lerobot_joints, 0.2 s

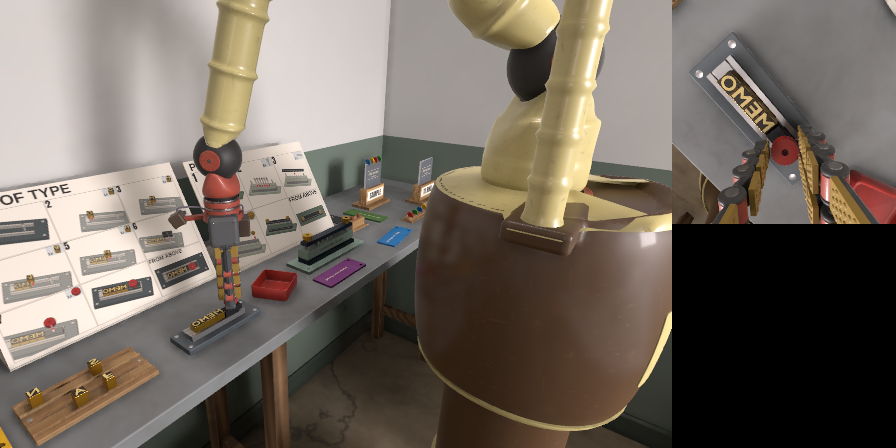R joints -33 50 7 108 0 15 160, 481 299 911, 1 0 -100, 81 -59 0, 27. Torso joints 417. Base. Camera -107 710 1332, 57 -73 -36, -78 -62 2
{"j1.pos": -33.5, "j2.pos": 50.0, "j3.pos": 6.9, "j4.pos": 107.6, "j5.pos": 0.0, "j6.pos": 14.7, "j7.pos": 159.8, "grip.pos": 21, "t1.pos": 416.9, "forward.pos": 0.0, "left.pos": 0.0, "turn_left.pos": 0.0}

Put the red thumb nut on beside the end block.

{"j1.pos": -33.5, "j2.pos": 50.0, "j3.pos": 7.0, "j4.pos": 107.4, "j5.pos": -0.2, "j6.pos": 14.9, "j7.pos": 166.6, "grip.pos": 25, "t1.pos": 416.9, "forward.pos": 0.2, "left.pos": -0.1, "turn_left.pos": 0.0}
